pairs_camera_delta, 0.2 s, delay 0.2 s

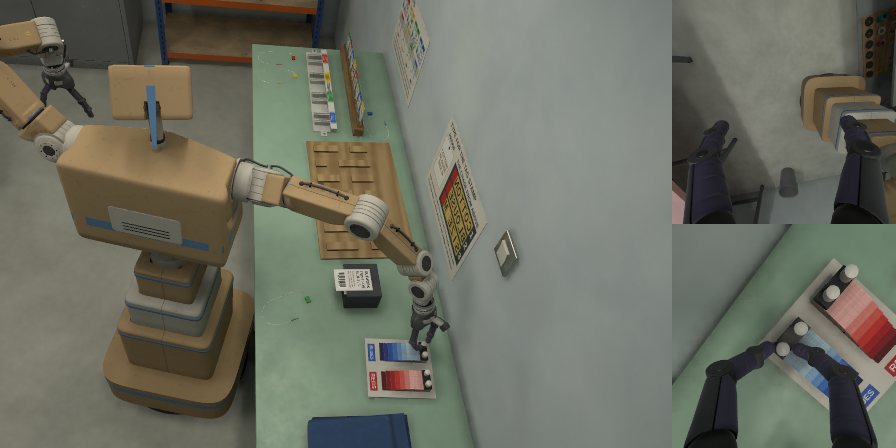R 260 352 1656, 9 80 60, -75 45 -48, 20, tips 0 -19 146, 0 18 145. L -846 -363 1758, -15 60 79, 98 22 2, 126, tips 0 75 146, 0 -74 147. Base. Camera 1528, 15 -60 -79

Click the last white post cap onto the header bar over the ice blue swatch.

R: position x=+3 y=-16 z=-21 rotation rx=+0.4 ry=-2.1 rz=-2.8 grip=+5 thumb thumb_x=+0 thumb_y=-2 thumb_z=+0 index index_x=+0 index_y=+3 index_z=+1 | L: rotation rx=+0.0 ry=+0.1 rz=+0.0 | base forward=+0 left=+0 turn_left=+0.0
